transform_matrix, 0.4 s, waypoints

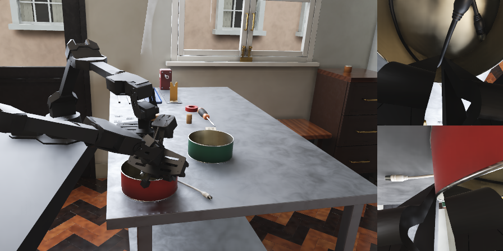R 487 19 51, 42 59 -69, -85 52 -8, 4. L 411 93 63, 3 17 -99, -100 1 -3, 4. Camera 490 -732 447, 4 95 -32, 100 -3 4
right matrix: -0.311 -0.851 0.424 0.487 -0.620 0.520 0.588 0.019 -0.721 -0.080 -0.688 0.051; gripper: 0.004
left matrix: -0.008 -0.999 0.034 0.411 -0.986 0.013 0.165 0.093 -0.166 -0.032 -0.986 0.063; gripper: 0.004

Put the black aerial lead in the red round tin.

right matrix: -0.310 -0.851 0.423 0.486 -0.619 0.519 0.590 0.019 -0.722 -0.079 -0.688 0.051; gripper: 0.000
left matrix: 0.215 -0.974 -0.071 0.403 -0.956 -0.225 0.186 0.092 -0.197 0.028 -0.980 0.052; gripper: 0.000
